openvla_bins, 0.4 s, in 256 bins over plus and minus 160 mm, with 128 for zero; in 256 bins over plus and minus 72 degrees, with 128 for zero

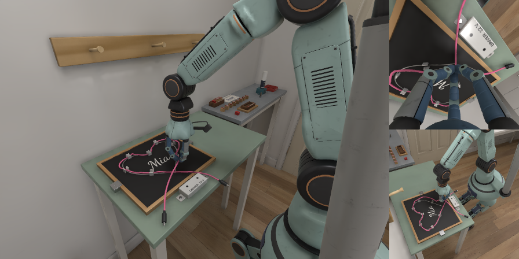R -50 97 653, -2 90 44, -49 38 -78, 0, tips 0 -5 147, 5 3 148, -10 6 148. Base. Camera 1271, 3 -87 -50

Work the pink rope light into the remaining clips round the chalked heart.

127 135 132 131 112 119 67 128 128 128 128 128 128 128 128 128 128 128 128
